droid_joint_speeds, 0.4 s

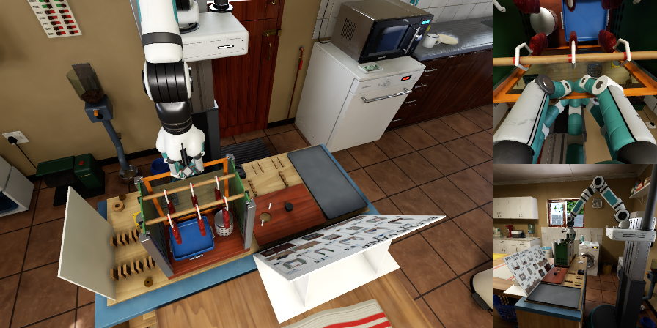R joints 10 32 112 -2 39 138, 535 -88 282, -5 -2 -100, -83 -55 5, 2, tips 0 -13 145, 11 -6 145, 7 8 148, -2 3 147, -10 -3 147. Torso joints 987. Base. Camera 940 -98 757, -60 25 -76, 35 94 4

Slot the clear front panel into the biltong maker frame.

[0.01, -0.04, 0.03, 0.00, 0.01, -0.01, 0.97, 0.000, -0.026, 0.013, 0.040, -0.024, 0.024, 0.036, 0.045, 0.033, -0.030, 0.043, 0.028, -0.056, -0.010, 0.035, 0.000, 0.000, 0.000, 0.000]
